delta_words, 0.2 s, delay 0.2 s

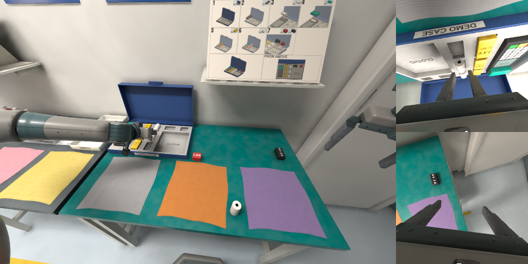R 513 339 287, 9 99 14, 86 0 -52, 128. L -261 477 562, 8 65 76, -99 0 10, 38. Base. Head 6 40. Camera 548, 0 65 76, 100 0 0

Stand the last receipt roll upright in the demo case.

R right 0 L right 19 up 19 near 25 tipnear 5 ccw 3 tipright 3 open 18 B500500500 E500499
